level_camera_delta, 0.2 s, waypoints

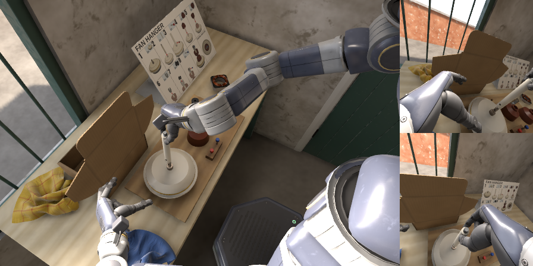R -76 614 381, -29 94 -14, -41 1 91, 8, tips 15 30 125, 16 59 126, 7 45 63, -11 43 56, -22 42 51. L -168 696 248, 40 55 74, 88 0 -48, 96, tips 15 12 123, 23 -106 124, 6 -106 125, -10 -40 66, -22 -39 60. Base. Camera 910, 3 84 54, 100 -3 0

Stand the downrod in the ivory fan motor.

R500500500500500500492t501515496i502486495m500499500r500499500l500500500 L500500500t500500500i499500500m500500500r500500501l500500500 B500500500
